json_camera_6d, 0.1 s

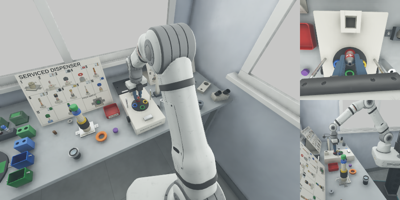R -74 -21 818, 0 70 71, 84 -38 38, 22. Base. Camera 1525, 0 -69 -72
{"arm": {"position": [-0.074, -0.021, 0.818], "rotation": [-0.537, -0.602, 0.591, 0.844, -0.383, 0.376], "gripper": 0.022}, "base": [0.000, 0.000, 0.000]}

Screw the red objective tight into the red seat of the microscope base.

{"arm": {"position": [-0.075, -0.022, 0.819], "rotation": [-0.017, -0.712, 0.702, 1.000, -0.015, 0.009], "gripper": 0.016}, "base": [0.000, 0.000, 0.000]}
